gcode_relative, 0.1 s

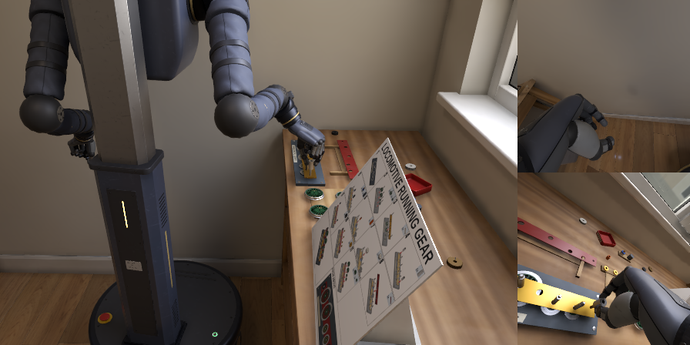R 122 -458 828, -2 -3 -100, -10 -99 4, 2, tips 16 36 124, 15 61 125, 7 45 62, -10 43 56, -22 42 51. L 204 317 706, 0 0 -100, -70 -72 0, 10, tips 15 -29 124, 15 -64 126, 6 -44 74, -10 -40 66, -22 -39 59. Base. Camera -1017 -492 1418, 86 14 -49, 17 -99 1

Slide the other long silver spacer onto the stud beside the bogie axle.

T1 G91 G1 X-0.2 Y0.2 Z-2.4 A0.0 B0.0 C0.0 S0.0
